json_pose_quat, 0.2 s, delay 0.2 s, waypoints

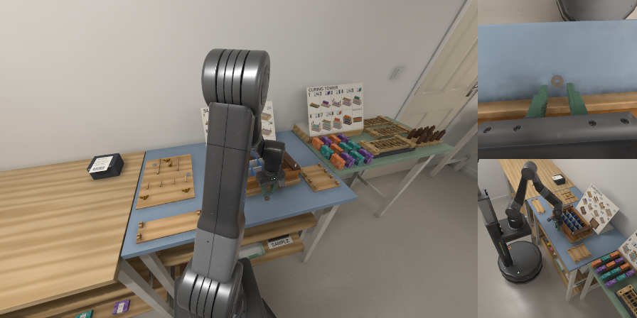R 376 -281 894, 0 0 -100, -6 100 0, 30. Base. Camera -86 -24 1490, 76 -20 -62, -26 -97 0
{"arm": {"position": [0.376, -0.281, 0.894], "rotation": [0.002, -0.029, 1.000, 0.001], "gripper": 0.030}, "base": [0.000, 0.000, 0.000]}

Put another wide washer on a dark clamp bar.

{"arm": {"position": [0.376, -0.282, 0.861], "rotation": [0.002, -0.030, 1.000, 0.001]}}
